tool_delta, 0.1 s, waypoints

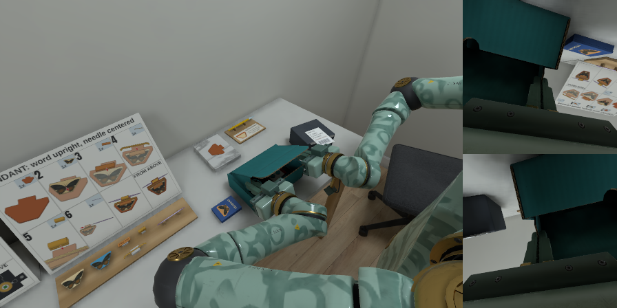R 158 526 533, -57 33 75, -80 0 -60, 2. L 5 531 416, -57 32 76, -80 3 -60, 2. Base. Camera 1430, -7 69 72, 100 10 0

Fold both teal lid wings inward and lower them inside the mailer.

R498501500498506499498 L494499501501505500499 B500500500
